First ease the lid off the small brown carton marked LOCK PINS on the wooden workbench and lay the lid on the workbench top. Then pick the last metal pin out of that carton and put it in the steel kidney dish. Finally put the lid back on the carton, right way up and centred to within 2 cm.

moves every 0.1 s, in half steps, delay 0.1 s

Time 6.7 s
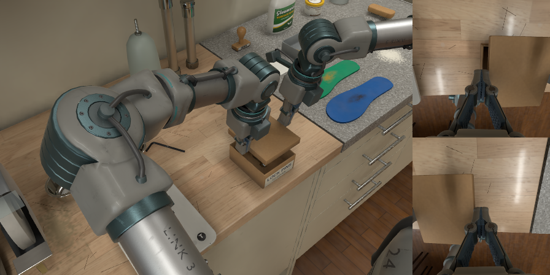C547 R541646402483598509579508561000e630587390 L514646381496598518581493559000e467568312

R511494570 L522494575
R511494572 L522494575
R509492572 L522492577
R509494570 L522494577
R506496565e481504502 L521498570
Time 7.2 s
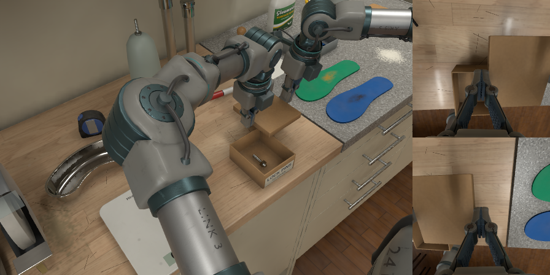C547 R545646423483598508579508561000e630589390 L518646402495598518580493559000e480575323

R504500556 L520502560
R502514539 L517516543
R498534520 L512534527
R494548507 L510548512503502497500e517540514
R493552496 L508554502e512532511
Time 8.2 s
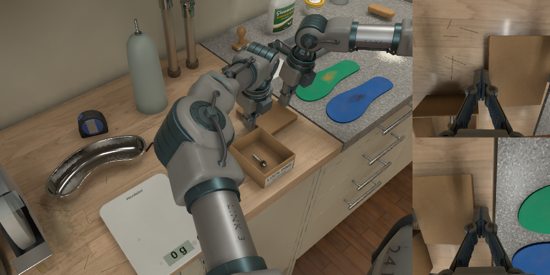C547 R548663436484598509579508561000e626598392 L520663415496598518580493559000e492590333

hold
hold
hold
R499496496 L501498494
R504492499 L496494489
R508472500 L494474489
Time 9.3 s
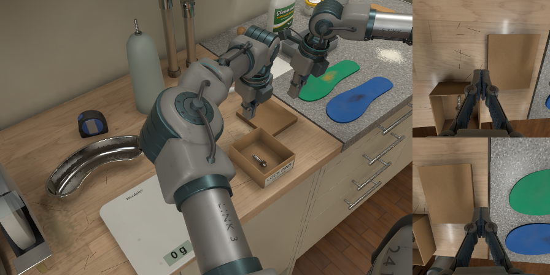C547 R554651432482598509579509561000e635593390 L520649411497598517581492558012e488581330

R511486488 L514476425486498499500
L518486412482500498500
L517492416482500496500e481482485
L514492425484498497500
L513494443488498497500
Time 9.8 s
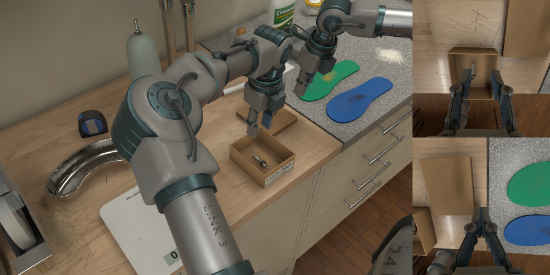C547 R556649431483598508579509561000e637592390 L524645392499600505580498560034e482575325

L508496463490500498500
L502498480
L500498492
hold
hold
L500512492500506500500
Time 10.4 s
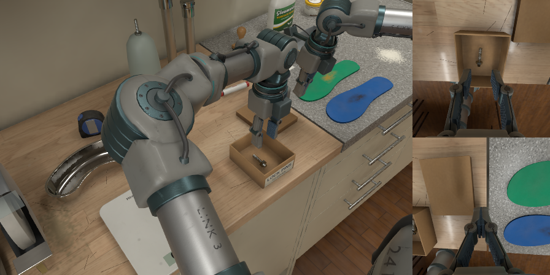C547 R556649431483598508579509561000e637592390 L526645386500600500580500560034e480573323

L497532487500512500500
L496550489500510500500
L497558493500506500500e501532513
L499554496e505530513
L499542496e506524511
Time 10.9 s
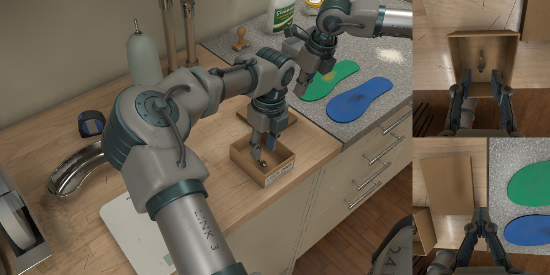C547 R556649431483598508579509561000e637592390 L525657384500600499584500554034e479579325

L499530496
L501520496
L499510496502500500500
L498502498
hold
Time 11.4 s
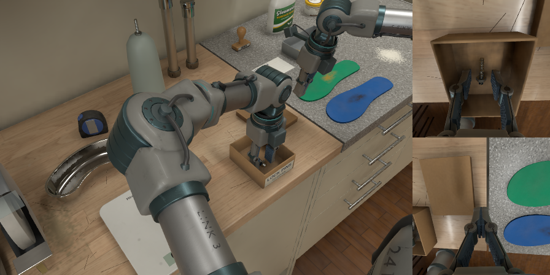C547 R556649431483598508579509561000e637592390 L525664384500600500584500554034e479582326

L501496496500500500466
hold
hold
hold
hold
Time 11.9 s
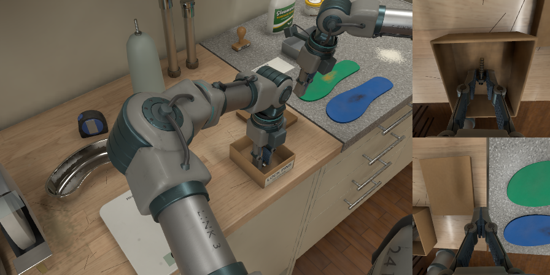C547 R556649431483598508579509561000e637592390 L525664384500600500584500554016e479582326

hold
L498494498
L498474498
L498450498
R499496496 L499432496
L499426496
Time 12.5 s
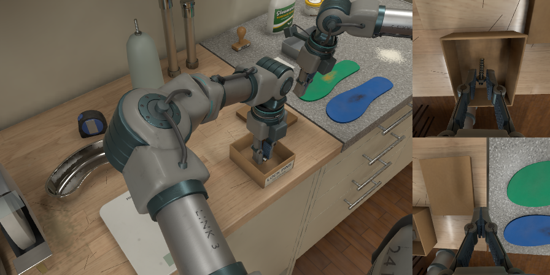C547 R556649431483598508579509561000e637592390 L525657384500600500584500554016e478579325

L498440498e506476493
L498460498e510484500
L500480498
hold
hold
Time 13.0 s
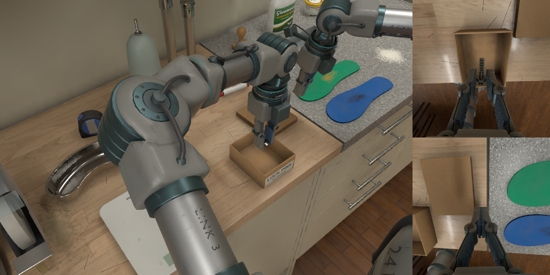C547 R556649431483598508579509561000e637592390 L525646384500600500584500554016e479573322

hold
L474496496
L446496496502502500500
L419496496503506503500
L402496497503506505500e457504472
L396494497503506505500e457504470
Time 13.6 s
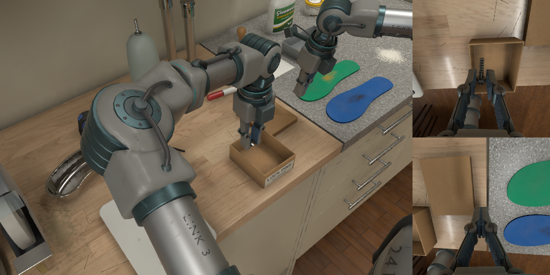C547 R556649431483598508579509561000e637592390 L515646384499600501585500552016e472574319

L394494499503506505500e457508470
L394494499503506505500e461510473
L396496499503506505500e465512474
L396496497503506505500e469512475
L396494497503506505500
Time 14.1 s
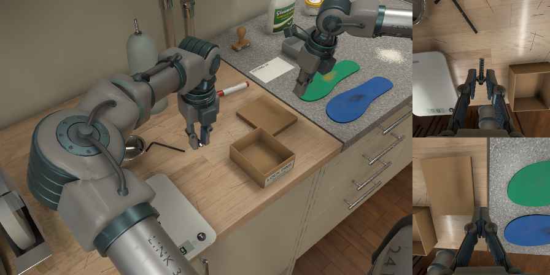C547 R556649431483598508579509561000e637592390 L486645384495600504588502547016e460575309

L396494499503508505500
L396494499503506505500
L396494497503506505500e481516484
L398494498503506505500e486514489
L406494498503506505500e489516493
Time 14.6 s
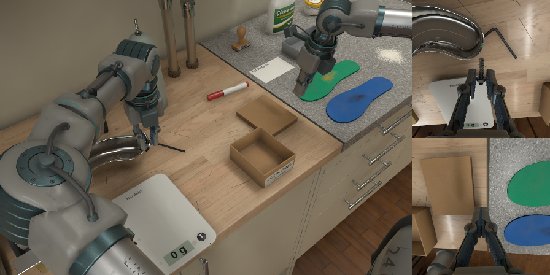C547 R556649431483598508579509561000e637592390 L457645384492599507591504542016e452579302

L416496498503504505500e493516494
L439496499503504503500
L461496500
L482496498
hold
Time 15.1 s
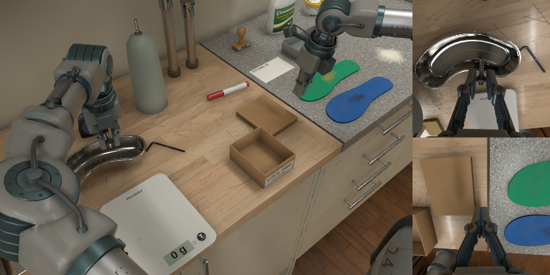C547 R555649431483598508579509561000e637592390 L437644384490599509592505538016e449582300

L501496496502500502500
hold
hold
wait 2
L502496498
L504496499
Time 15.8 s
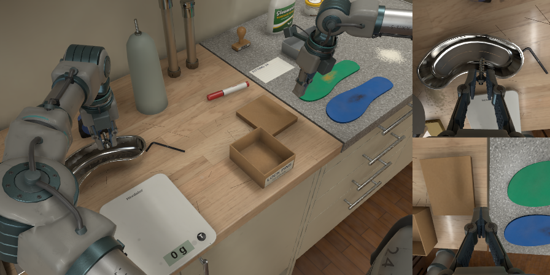C547 R555649431483598508579509561000e637592390 L437644384489599510592506538016e449582299

hold
hold
hold
L491512504
L481528510
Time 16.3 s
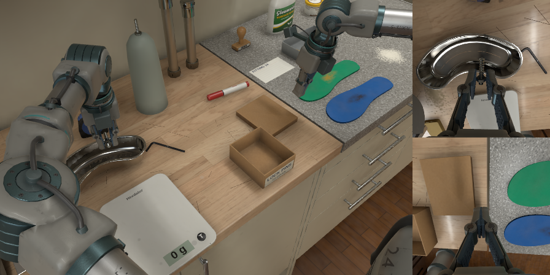C547 R555649431483598508579509561000e637592390 L436645385489599509592506538016e449583301

L479546514
L481556512
L490552506
L498540500e507522516
L501528496
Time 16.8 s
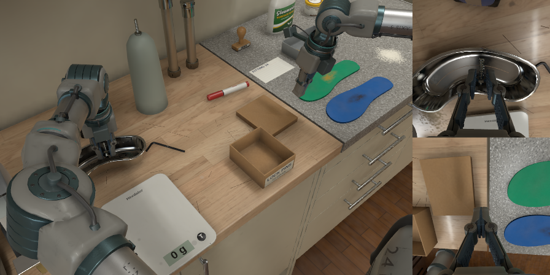C547 R555649431483598508579509561000e637592390 L432659388489599509592506538016e451591305

L503520497500500498510
L501510496
hold
L501496496
hold
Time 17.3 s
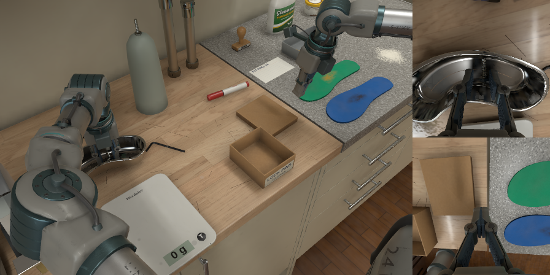C547 R555649431483598508579509561000e637592390 L432662388490599509592506538026e450592305

hold
hold
L500470498
L500442498
L505420497
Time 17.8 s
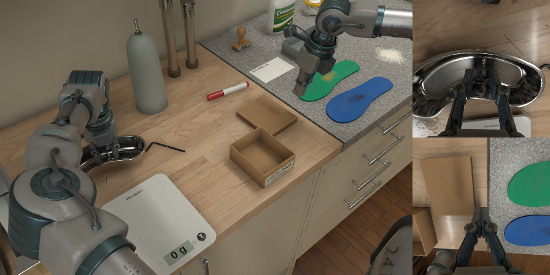C547 R555649431483598508579509561000e637592390 L432658388490599509592506538026e450591305

L515412497500500500474
L538430502502498500500e516462510
L563458510502496498500
L585484515503494497500
L599500516503492497500
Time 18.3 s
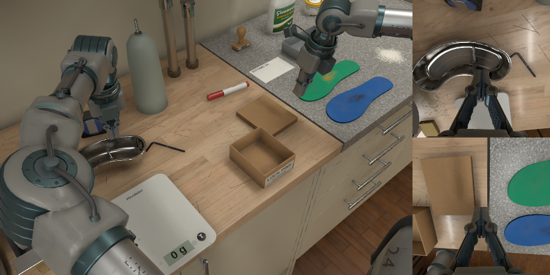C547 R555649431483598508579509561000e637592390 L445642390491599511591504541000e453581305

L605508517503492497500
L607508518503492497500e530496529
L605508515503492497500e534492530
L605506515505492495500e535496534
L603506517505492495500e539498535
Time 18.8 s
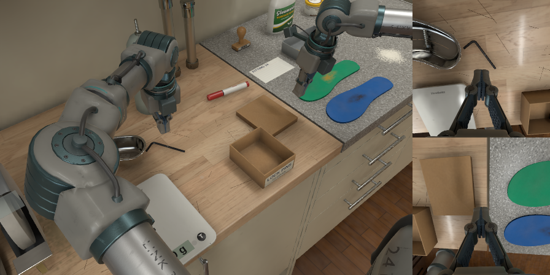C547 R555649431483598508579509561000e637592390 L471645395492599513588501547000e459579310

L603508517503492495500
L603508517503492497500
L605508515505492497500
L605506515505494495500e553502536
L601506514505494495500
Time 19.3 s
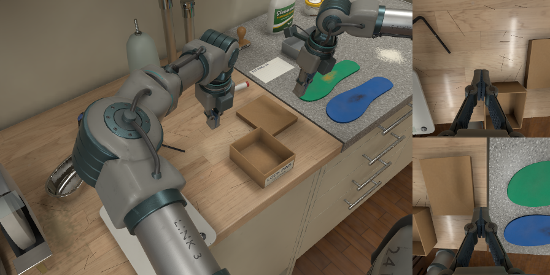C547 R556649431483598508579509561000e637592390 L500647401494599516584496554000e470578319

L593504514505492497500
L583506512503494497500
L559504509503496497500
L538500504
L516498500502498498500
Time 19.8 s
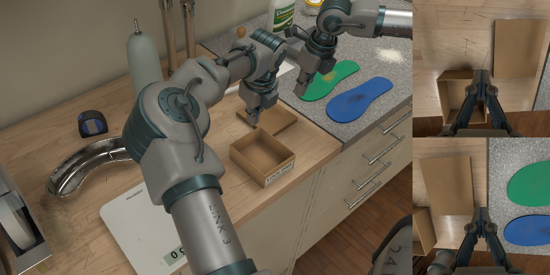C547 R556649431483598508579509561000e637592390 L522649406496598519581492558000e484579327

L505498497
hold
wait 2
L499496496
R493502503 L495500503
R482512515500498500500 L488510518500498500500
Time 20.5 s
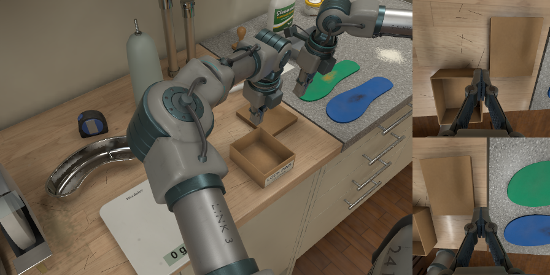C547 R555649431483598508579509561000e636592390 L523649406496598519581492559000e485580328

R472522523500496500500 L483522529e525530518
R470532524502496500500e455514508 L482530535500496500500
R476538517 L488534528
R486538507502498500500 L495538511
R494536499 L500536502
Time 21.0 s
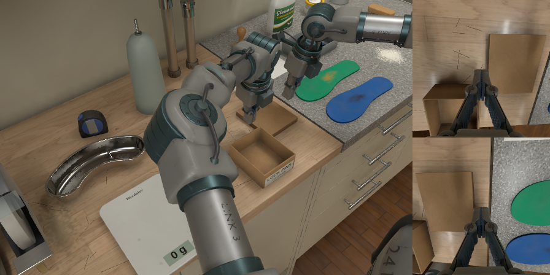C547 R549658437483598508577509563000e627596392 L519658414496598518579492561000e490588332

R497528495 L502530498
R495516493 L504518499
R492506490 L510506502
R490498490 L509496504
R492494490
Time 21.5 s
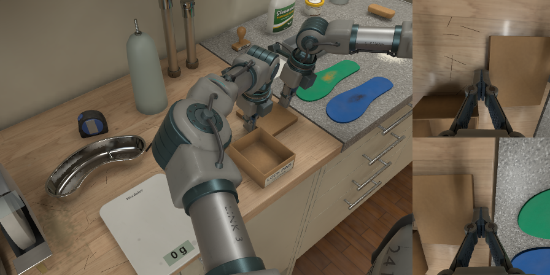C547 R548664437483598508577508563000e626599392 L520664415495598518579492561000e492592333

R492482490 L506482499
R493462492 L504462499
R493442492 L505442497
R494426490 L505428497e509470496
R491426484 L504428491501500496500e505466495
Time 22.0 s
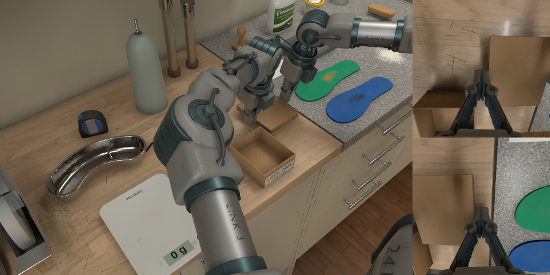C547 R548656437483598509577508563000e627594391 L520656415495598518579493561000e492586332

R489438475498498500500 L500440482
R483456457498500498500 L494460464501502494500
R477474436497500493500 L488482442500502490500
R475488419498500491500 L483494427499502487500
R474492412498500491500 L483498420499502487500
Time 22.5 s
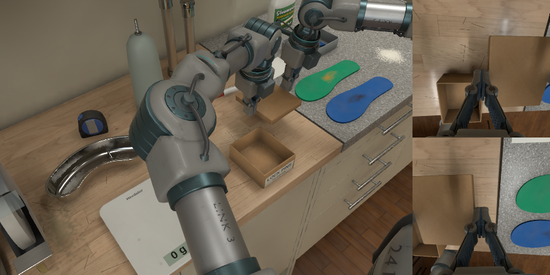C547 R546645429486599508578506562000e626589391 L519646408498598518579490561000e484579327

R475494410496500491500e476482497 L484500416499502487500e432486454
R475494410496500491500 L483502418499502487500e437488451
R476492415498500491500 L482502422498502489500
R478494421498500491500 L485500429498502489500
R482496434497500493500 L489500440498500491500
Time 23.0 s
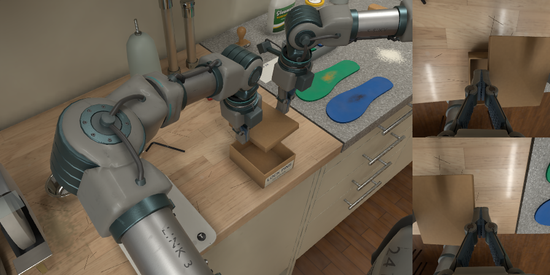C547 R539644406496600508579499561000e620583390 L513647384509598518578482560000e462574311

R487496450497500495500 L494500454499500494500
R491496467497498497500 L498498471499500496500
R496496483 L501496488
hold
L504494501500502498500
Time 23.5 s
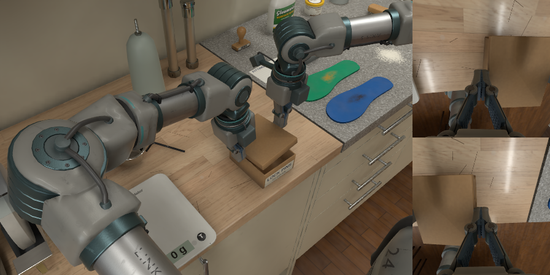C547 R537644397500600506579496562000e617582390 L511648376512598517577480560000e457574306

hold
hold
R497508493 L504508499
R497518493 L504518499
R499518496 L504516499
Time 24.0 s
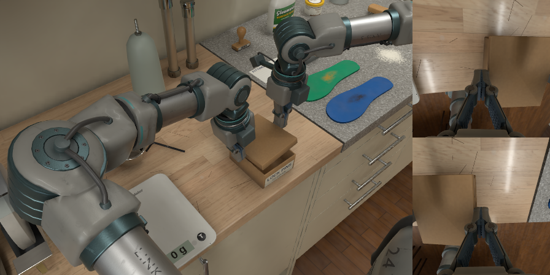C547 R537645397500600506579496562000e617583390 L511649376513598516578480560000e457575306

R501510496 L506508499
R506504493 L513502499
R512500492 L517498498
R514498491500500502500 L519496496502500500500
R514500493501500504500 L519496498502500502500e516490512
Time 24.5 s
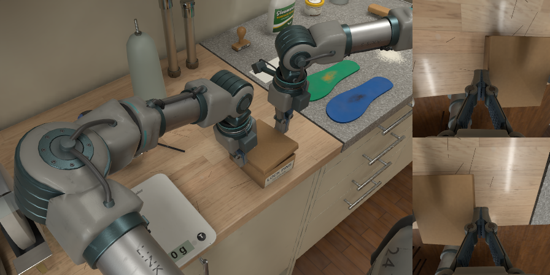C547 R539648397500600506579496562000e619585390 L512652376513598516578480560000e458576308

R510504492500500508500 L515496497503502507500
R508508493501500515500 L511498498504502511500
R504514493500500516500 L508502500503500515500
R503516495500500516500 L508504500503500515500
R501518494501500515500 L506506499503500513500
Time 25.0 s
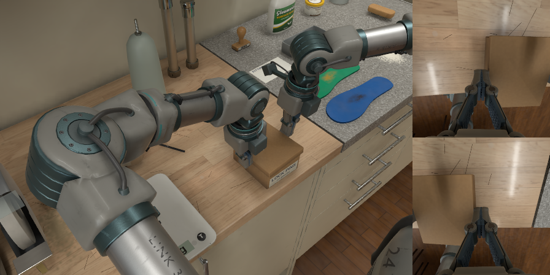C547 R542651397491599508579502561000e626587390 L515653375504598517579486559000e463573310

R497514493501500513500 L504506499504500511500
R497508493500500508500
hold
hold
R500496498 L497498495
